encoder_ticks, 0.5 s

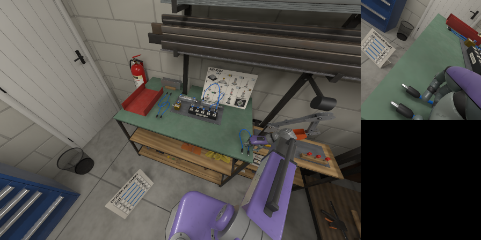R joints 25 80 112 34 -100 -108, 550 -124 846, -12 3 -99, 7 100 3, 9, tips 18 28 104, 17 68 105, 6 36 87, -9 31 78, -19 32 71. Torso joints 642. Base. Head 20 50. Camera 28 197 1618, 60 22 -77, 34 -94 0
2328,2960,112,2433,911,814,9,18,28,104,17,68,105,6,36,87,-9,31,78,-19,32,71,642,0,0,2048,2276,2617

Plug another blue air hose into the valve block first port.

2329,2925,117,2421,912,821,9,17,27,104,17,68,105,6,36,87,-8,31,77,-17,33,70,642,0,0,2048,2276,2617
